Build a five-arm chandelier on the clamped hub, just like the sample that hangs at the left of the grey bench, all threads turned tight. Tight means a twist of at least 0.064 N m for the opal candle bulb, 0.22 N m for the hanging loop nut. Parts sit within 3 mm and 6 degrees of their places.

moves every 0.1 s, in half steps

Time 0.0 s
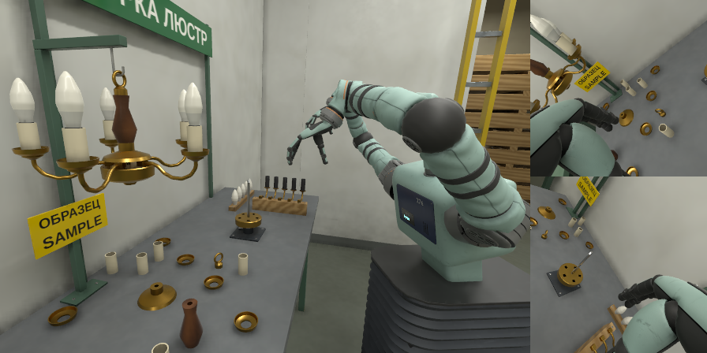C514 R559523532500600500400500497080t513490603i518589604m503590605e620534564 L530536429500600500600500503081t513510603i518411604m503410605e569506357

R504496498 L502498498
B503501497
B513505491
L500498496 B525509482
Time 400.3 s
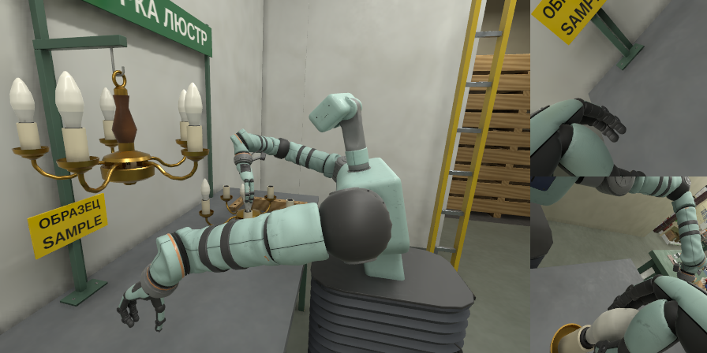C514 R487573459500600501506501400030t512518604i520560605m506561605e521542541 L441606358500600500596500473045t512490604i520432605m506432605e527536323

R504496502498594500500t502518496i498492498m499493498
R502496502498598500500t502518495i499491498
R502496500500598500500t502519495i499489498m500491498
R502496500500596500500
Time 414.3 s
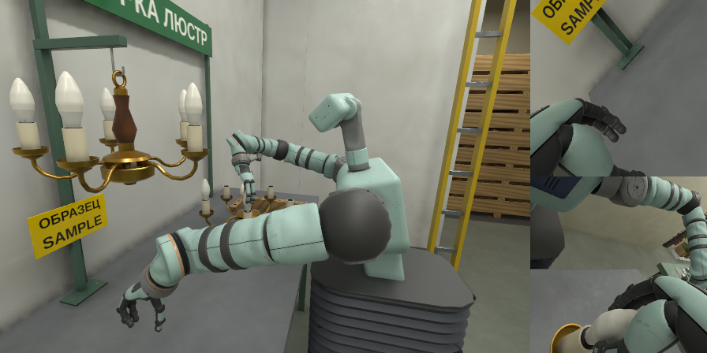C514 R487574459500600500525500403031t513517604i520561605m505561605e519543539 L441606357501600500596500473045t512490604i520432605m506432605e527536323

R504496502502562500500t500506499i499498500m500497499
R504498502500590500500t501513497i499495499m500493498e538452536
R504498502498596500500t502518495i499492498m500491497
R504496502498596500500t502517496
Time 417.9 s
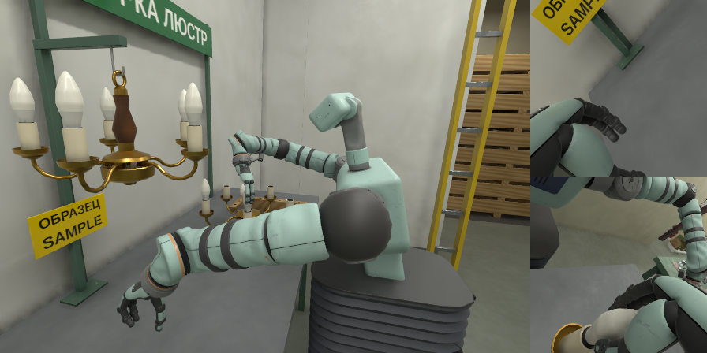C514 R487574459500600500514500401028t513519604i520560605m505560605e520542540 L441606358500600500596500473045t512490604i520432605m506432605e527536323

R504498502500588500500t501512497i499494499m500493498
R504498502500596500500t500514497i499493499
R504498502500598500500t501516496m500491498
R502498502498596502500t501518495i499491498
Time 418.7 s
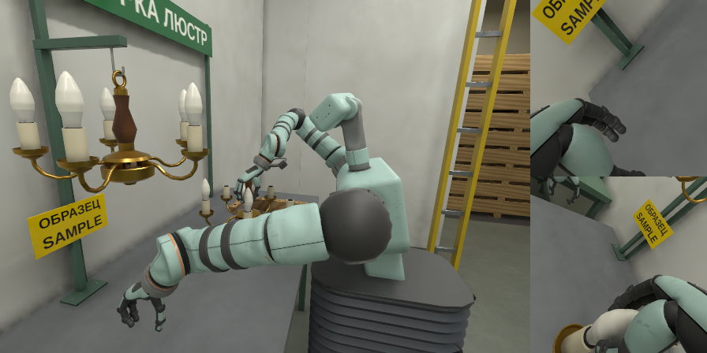C514 R487575458501600499403501475028t512519604i520560605m506560605e534509534 L441606358501600500596500473045t512490604i520432605m506432605e527536323

R502498502502598502500
R502496502502598500500
R502496502502598502500t501509498i499496499m500495499e508462387
R502498502502598502500t499500500i499500500m500499500
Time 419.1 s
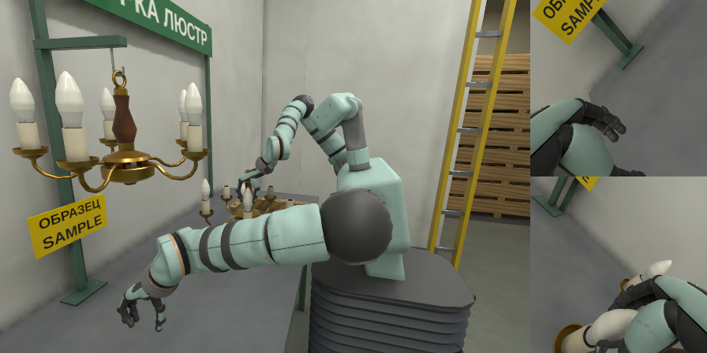C514 R487575459500600499412501547029t512519604i520560605m506560605e537497511 L441606357500600500596500473045t512490604i520432605m506432605e527536323

R504498502502576500500t500499500i500501500m500501500e505488411
R504496502502536500500t500499500i500502500m500502500
R502498502502484500500t500499500i500502500m500502500
R502498504502434500500t500498500i500503500m500502500
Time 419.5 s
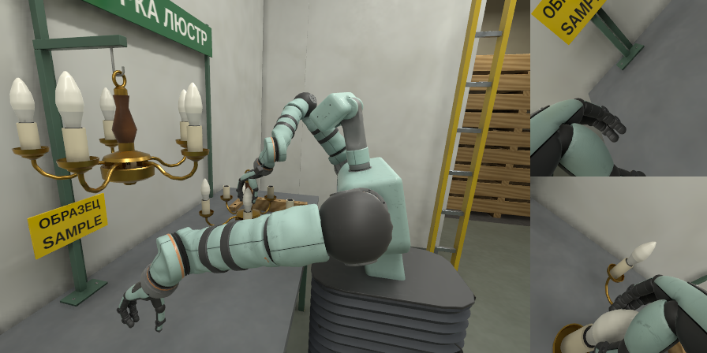C514 R487575458501600500417501556033t512517604i520562605m506563606e538495502 L441606357500600501596500473045t512490604i520432605m506432605e527536323

R504498504500404500500t500495500i500504500m500504500
R504498502498396500500t501496500
R502498502498396500500
R502496502500394500500
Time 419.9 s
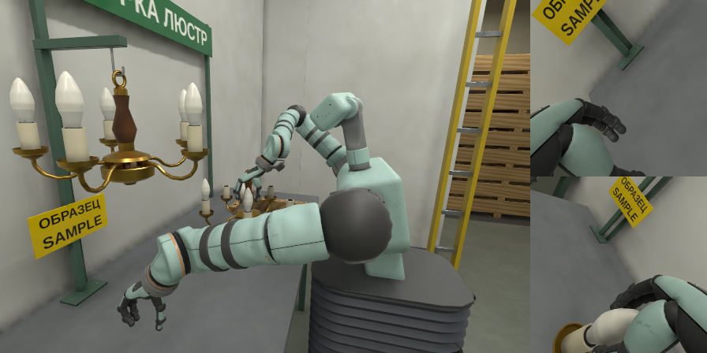C514 R487575459501600501402501482041t512513604i520566605m506566606e533506528 L441605358500600500596500473045t512490604i520432605m506432605e527536323

R502496502500394500500
R500498502498394500500
R500498502498394500500
R500498502498394500500
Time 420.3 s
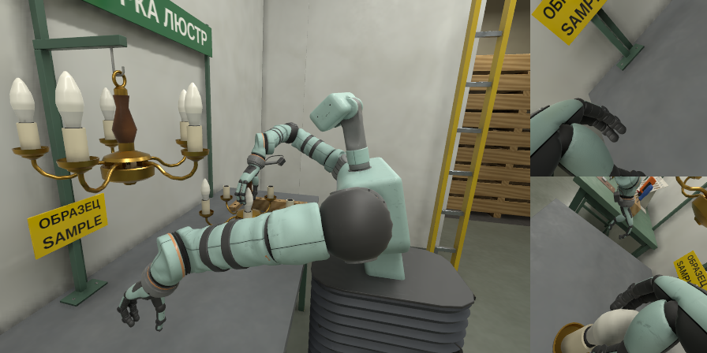C514 R487575459500600502444502417041t513513604i520566605m506566606e530525544 L441605358500600500596500473045t512490604i520432605m506432605e527536323

R500498502498394500500
R502498502498394498500
R502498500498394498500t500506500i500495500m500494500
R504498500498394498500
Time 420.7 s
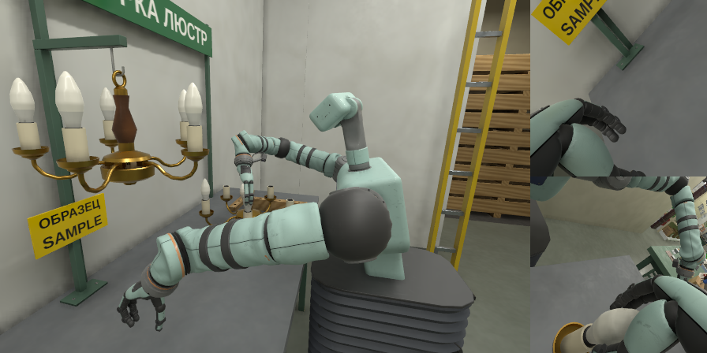C514 R487575459500600501520501402036t513515604i520564605m506564606e521541541 L441606358500600500596500473045t512490604i520432605m506432605e527536323

R504496500498418498500i500495500m500494500
R502496500498460500500t500504500i500496500m500498500
R504498502500510500500t500505499m500497498
R504498502500556500500t501513498i499495499m499494498
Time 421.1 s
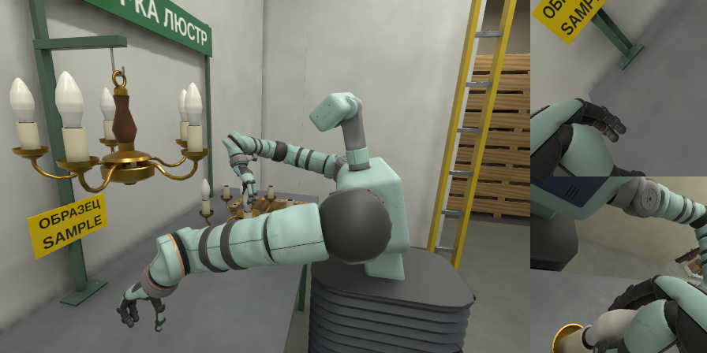C514 R487575459500600500534500406030t512518604i520560606m506561605e517544536 L441606357500600500596500473045t512490604i520432605m506432605e527536323

R502498502500582500500t502519495i499492498m499491497e533470547
R502496502500590500500
R504496502500592502500t502519495i499490498m500490497
R504496500498592502500t501518495
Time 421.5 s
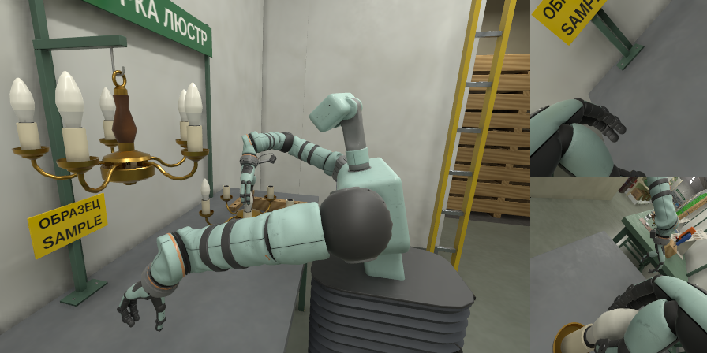C514 R487575459500600501468501405028t513519604i520560605m505560605e525535545 L441605358500600500596500473045t512490604i520432605m506432605e527536323

R502496500498592500500
R502496502498592500500
R504496502500592502500
R504494502500592502500
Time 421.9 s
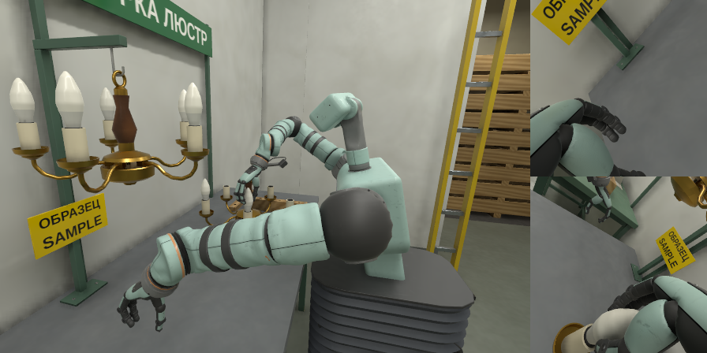C514 R487575459501600500415501448028t512519604i520560605m505560605e532518541 L441606357500600500596500473045t512490604i520432605m506432605e527536323

R502496500500592500500
R502496502500592500500t502517496i498491498
R502494502500572502500
R502494502502536504500t504516496i499492498m499491497
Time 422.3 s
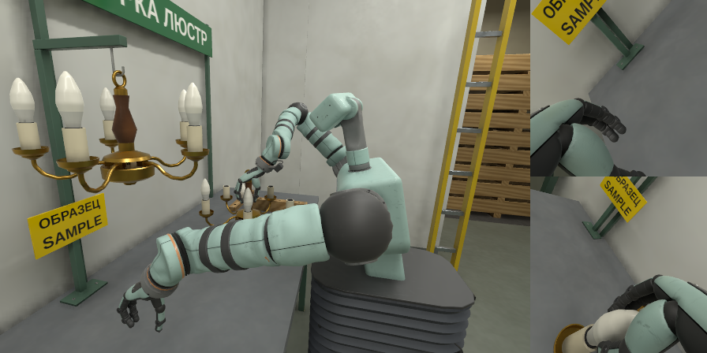C514 R487575458501600499400501503028t510519604i520559605m506560605e535504525 L441606357500600500596500473045t512490604i520432605m506432605e527536323

Rt505515496i499493498
Rt506514497m500492498
R502496504500500500500i498494499
R502496502500514500500t505515497
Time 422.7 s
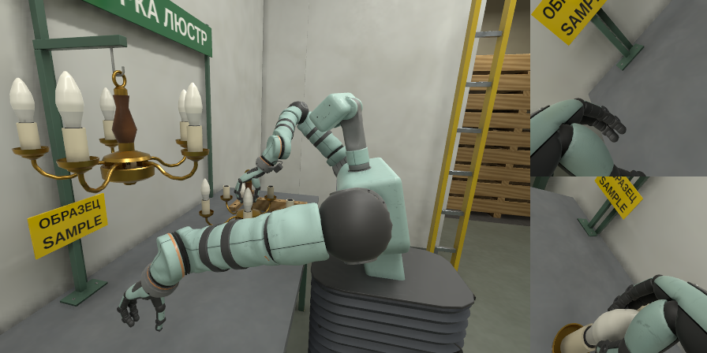C514 R487575459500600500400500506028t511519604i520560605m506560605e535503523 L441606358500600500596500473045t512490604i520432605m506432605e527536323

R504496502500538500500i498493498
R504496502500540500500
R502496500500522500500
Rt508513497m499493498
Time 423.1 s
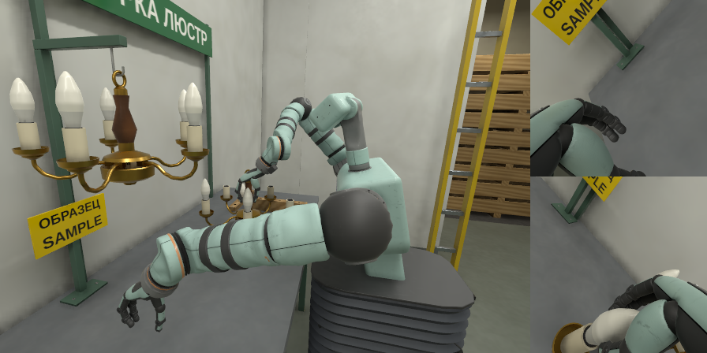C514 R487575459501600500404501526028t509519604i520560605m506560605e536499516 L441606357500600500596500473045t512490604i520432605m506432605e527536323

Ri499493499
Rt509513497
Rt504507499i499496499m500497499
Rt499500500i500499500m501500500
Rt499499500i500501500m500501500
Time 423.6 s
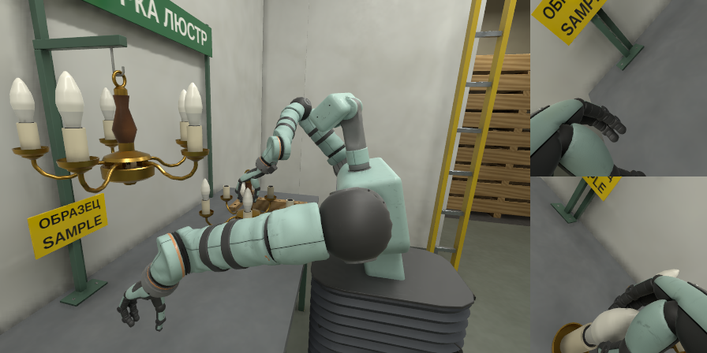C514 R487575459501600500404501526029t509519604i520561605m506560606e536499516 L441606358500600500596500473045t512490604i520432605m506432605e527536323

R504496500t500498500i500502500m500502500
Rt501498500i500502500m500502500
Rt501497500i500503500m500503500
Rt502494500i500506500m500507499
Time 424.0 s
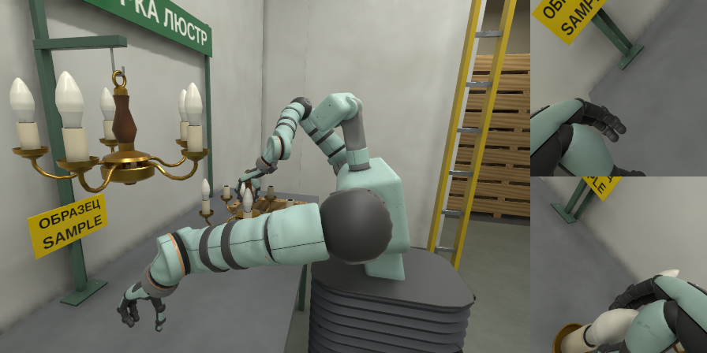C514 R487575459501600500404501527034t509516604i520563605m506563606e536499515 L441606357500600500596500473045t512490604i520432605m506432605e527536323

Rt502495500i500505500m500506499
Rt503496500i500503500m500503500
hold
hold
hold
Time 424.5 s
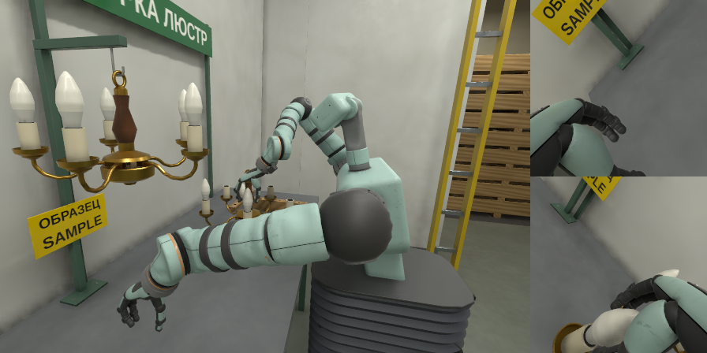C514 R487575459501600500404501527044t512511604i520568605m506568606e536499515 L441606358500600500596500473045t512490604i520432605m506432605e527536323

R502490502
R502476502
R504454502t500499500i500501500m500501500
R504430502
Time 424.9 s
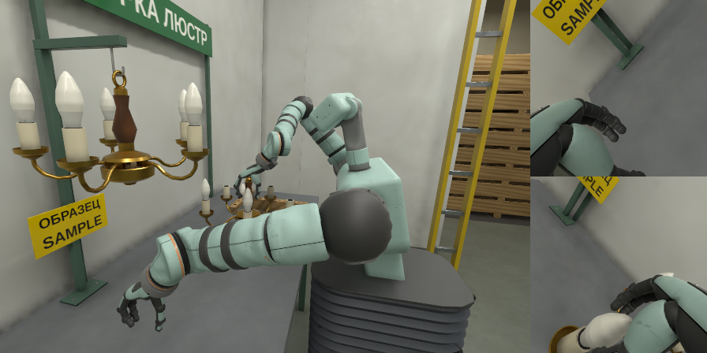C514 R487570459501600500404501527044t512511604i520568605m506568606e538497516 L441606358500600500596500473045t512490604i520432605m506432605e527536323

R501412512500498500500e515496531
R499402528500496500500e517502544
R494414555500496500500e524502554
R490434579500496500500
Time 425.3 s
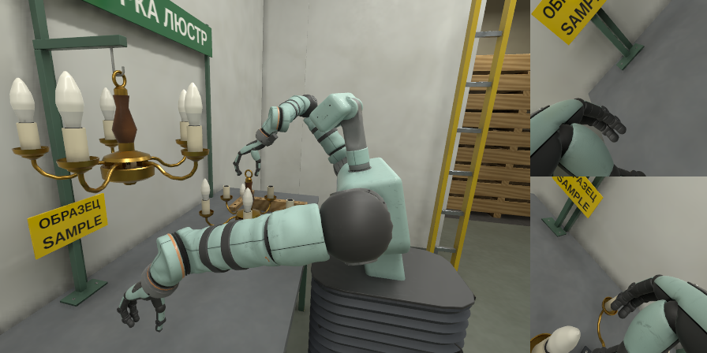C514 R486551465500600500403501524046t512510604i520568605m506569606e544496526 L441606357500600501596500473045t512490604i520432605m506432605e527536323

R488456596500496500500
R487480604502496500500
R487496608
R487508608500496500500
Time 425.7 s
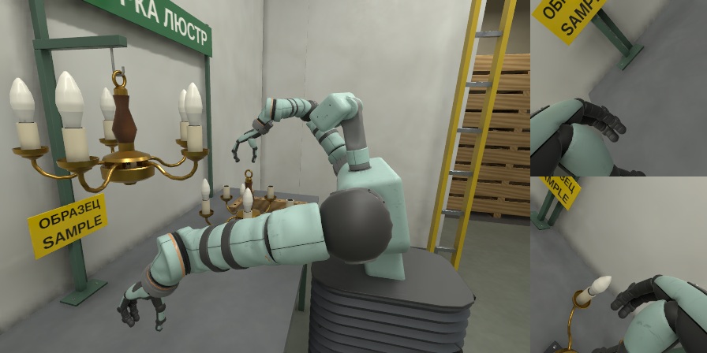C514 R483545487501600500402501522046t512510604i520568605m506569606e550502543 L441606358500600500596500473045t512490604i520432605m506432605e527536323

R489516606
R489520606502496502500
R489522606502496502500
R489526604500496500500
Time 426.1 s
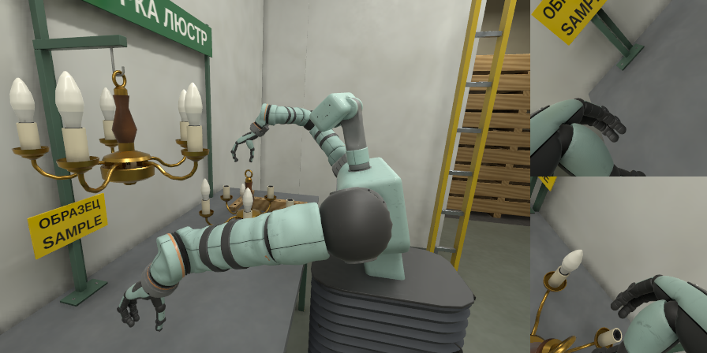C514 R479550510500600500402500518046t512510604i520568605m506569606e557512558 L441606358500600501596500473045t512490604i520432605m506432605e527536323

R491530604500496500500
R491532604
R491534602502496500500
R491534602
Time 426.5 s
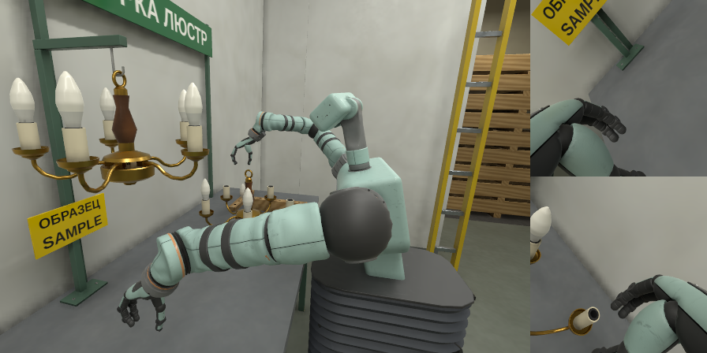C514 R477558533501600500401501515046t512510604i520568605m506569606e564522567 L441605358500600500596500473045t512490604i520432605m506432605e527536323

R491536602500496500500
R492538599500496502500
R494538599500496502500e513522513
R494540599
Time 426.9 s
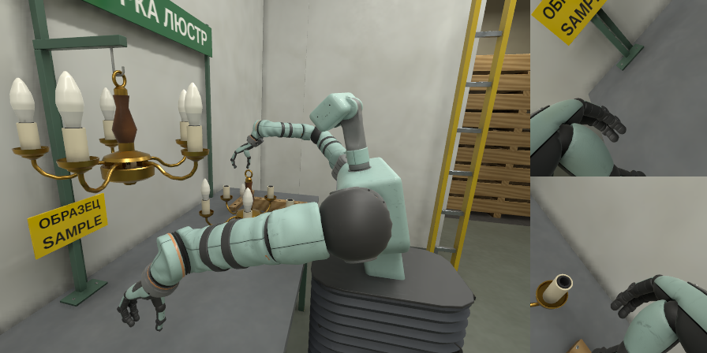C514 R474567555500600499401501512046t512510604i520568605m506569606e569529571 L441606358500600500596500473045t512490604i520432605m506432605e527536323

R494542597502496500500
R494546595502496500500
R496548595500496502500
R498550595500496502500
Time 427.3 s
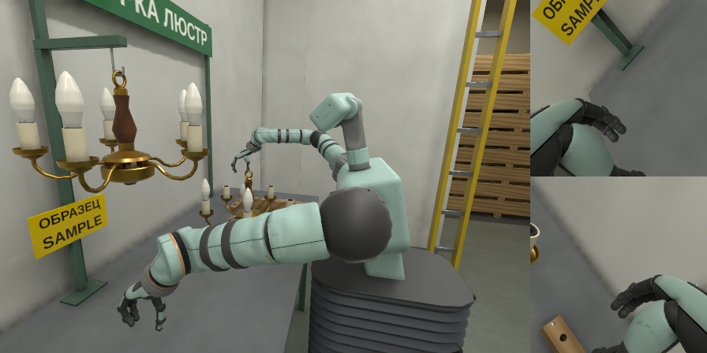C514 R472577577501600499400501509046t512510604i520568605m506569606e569534573 L441605358500600500596500473045t512490604i520432605m506432605e527536323

R499552591502496502500
R501554586502496502500
R502554578
R503548564502498500500
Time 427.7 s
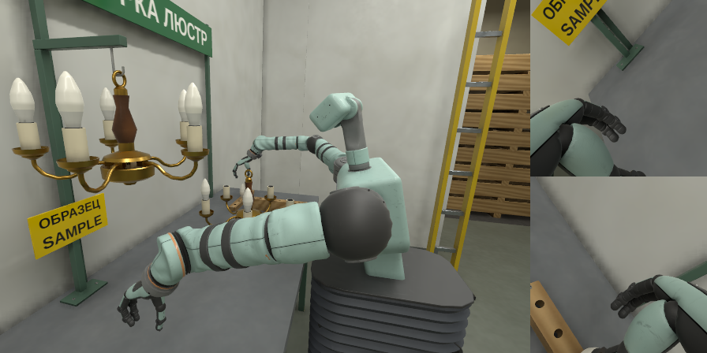C514 R472590596500600499400500506046t512510604i520568605m506569606e565541574 L441605358500600500596500473045t512490604i520432605m506432605e527536323

R503536548502498500500
R503522528
R503510514e488506497
Re490498497
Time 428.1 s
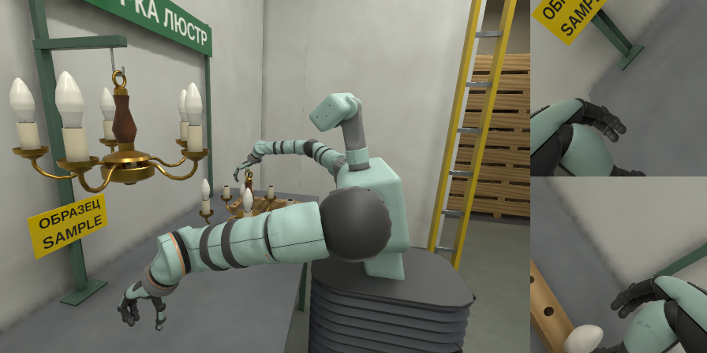C514 R472596604500600500400500505046t512510604i520568605m506569606e562545574 L441605358500600500596500473045t512490604i520432605m506432605e527536323

hold
R502498498
hold
hold
hold
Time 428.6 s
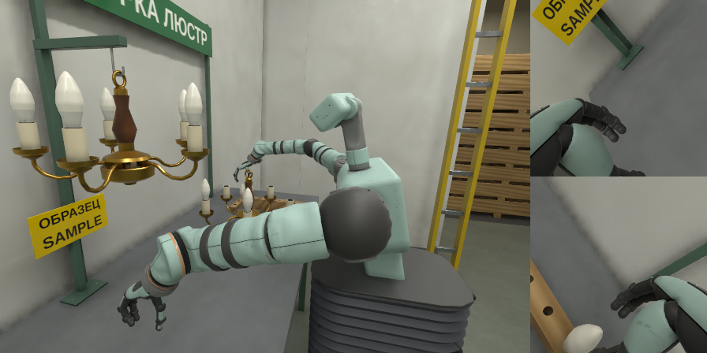C514 R472596604500600500400500505046t512510604i520568605m506569606e562545574 L441605358500600500596500473045t512490604i520432605m506432605e527536323

R502494496
hold
hold
hold
R502512500500498500500
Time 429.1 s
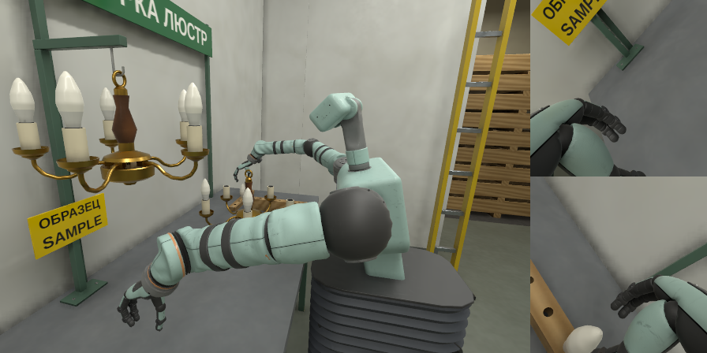C514 R472596603500600500400500505046t512510604i520568605m506569606e562545574 L441605358500600500596500473045t512490604i520432605m506432605e527536323

R502528500
R504544500
R504554500
R504552500
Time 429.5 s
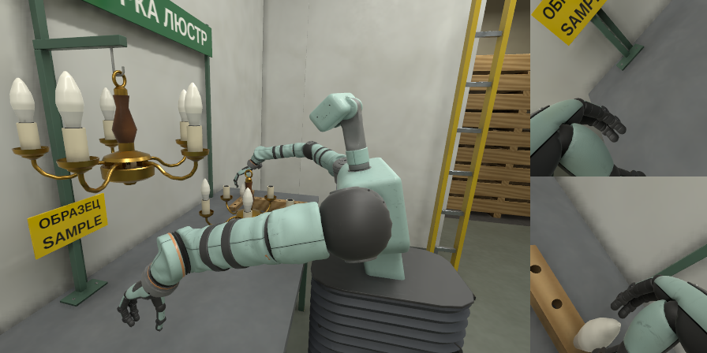C514 R472605603500600500400500504046t512510604i520568605m506569606e561549575 L441605358500600500596500473045t512490604i520432605m506432605e527536323

R502542498
R502522498
hold
hold
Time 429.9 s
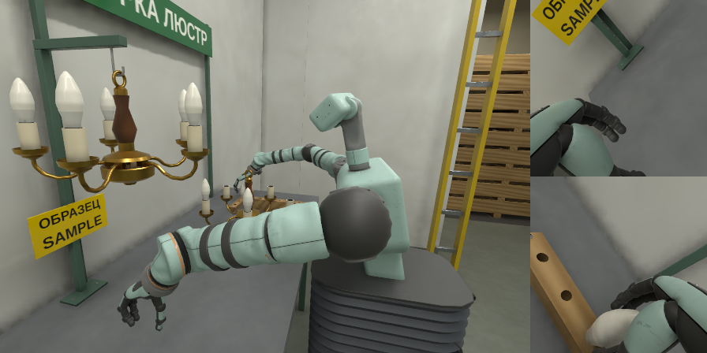C514 R472611603500600500400500504046t512510604i520568605m506569606e561551575 L441605358500600500596500473045t512490604i520432605m506432605e527536323

Rt501503500i500497500m500497500
Rt501506500i500492500m500491500
Rm500495500
Rt500504500i500494500m500494500
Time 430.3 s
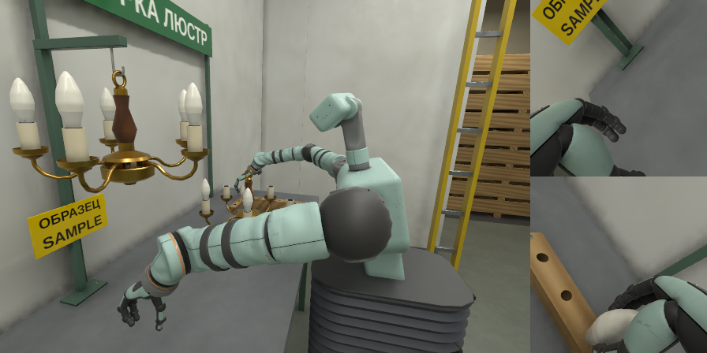C514 R472611603500600500400500504034t513515604i520562606m506562606e561551575 L441605358500600500596500473045t512490604i520432605m506432605e527536323

Rt500504500i500496500m500496500
hold
Rt500501500m500499500
Rt500507499i499496499m500496498
Rt501515497i499492498m499493497
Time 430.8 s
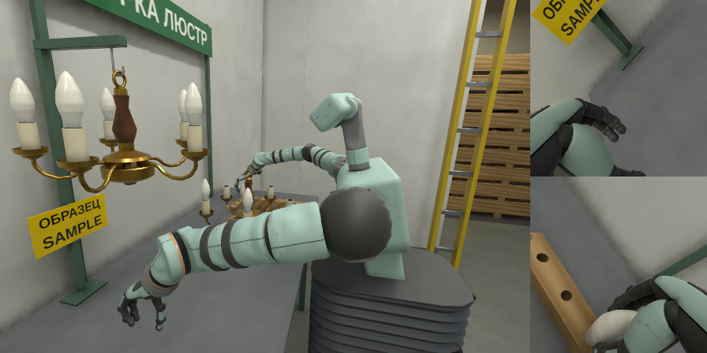C514 R472611603500600500400500504031t513516605i520559606m506559606e561551575 L441605358500600500596500473045t512490604i520432605m506432605e527536323

Rt501519495i499490497m499491496
Rm499492498
R502492498t502519496i499490498m500491498
R502484498
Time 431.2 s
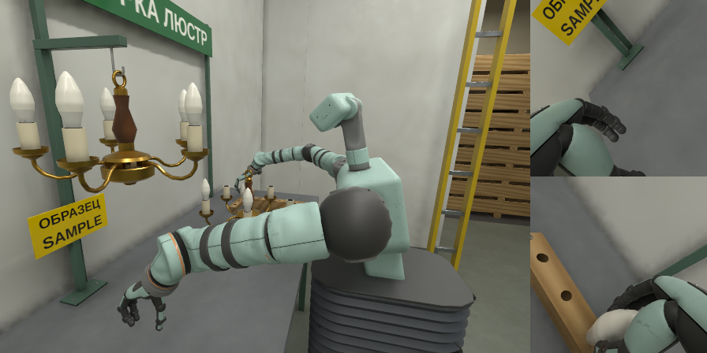C514 R472611603500600500400500504028t513518604i521558605m505558605e561551575 L441605358500600500596500473045t512490604i520432605m506432605e527536323

R502476500i498490498m500491497
R502470500t501516496i498491498m500492497
R502470498t501513497i498493498m500494498
R502476498t501510498i499494499m500495499
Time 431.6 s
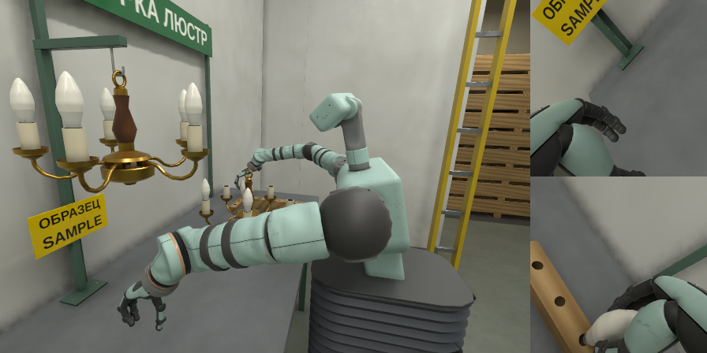C514 R472606603500600500400500504028t513518605i520558605m505558605e561549575 L441605358500600500596500473045t512490604i520432605m506432605e527536323

R504486500t501509498i499495499m500496499
hold
Rt501508499
Rt501510498
R500496496t501512497i500493498m500495498
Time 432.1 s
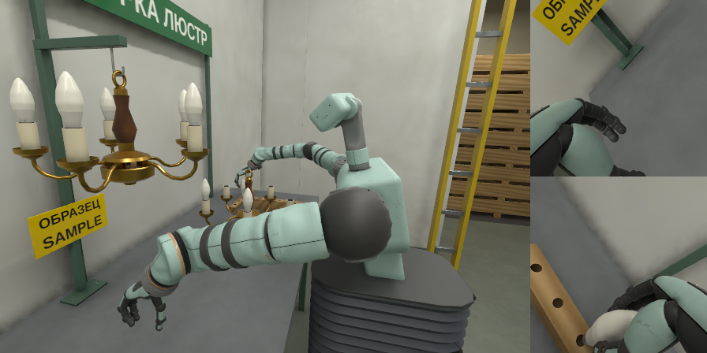C514 R473605603500600500400500504029t513517604i520558606m505559606e562549575 L441605358500600500596500473045t512490604i520432605m506432605e527536323

R497492490500496500500
R494486481500490500500t501513497m500494498
R486476461500484500500t501516497i499492498m500493498e487490493
R480466442500476500500t501518496i498491498m500492498e483486492
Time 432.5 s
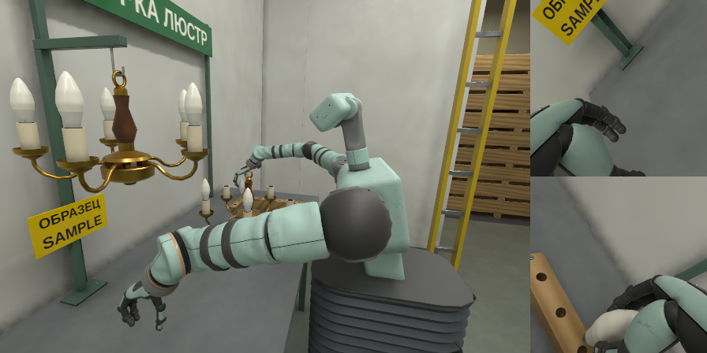C514 R470602599500600500400500497028t513517604i521558605m506558605e561547574 L441605358500600500596500473045t512490604i520432605m506432605e527536323

R479456430500470500500t501519496e483488492
R482450423498466502500t502517496m499492497e483490494
R486448421498466500500t502516496i499491498e483488492
R488444421500466500500t501513497i499492498m500493497e481486490
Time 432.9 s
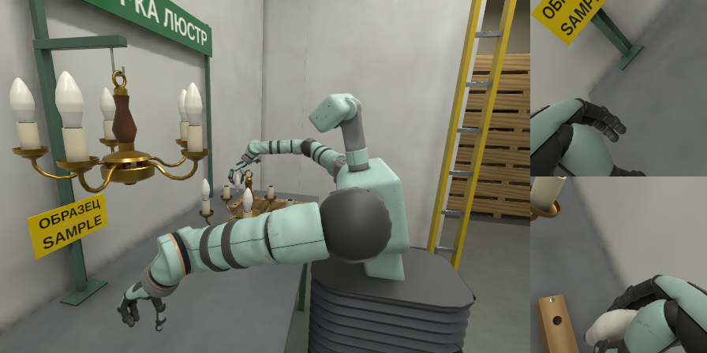C514 R466592583500600500404500473028t513518604i520558605m505558605e558544573 L441606358500600500596500473045t512490604i520432605m506432605e527536323

R490440423500464500500t501512497i499493498m500494498e479486488
R492442424498464500500t501512498m500495499e474482485
R492442424498464500500
R492438424500466500500t501515497i499493498m500494498
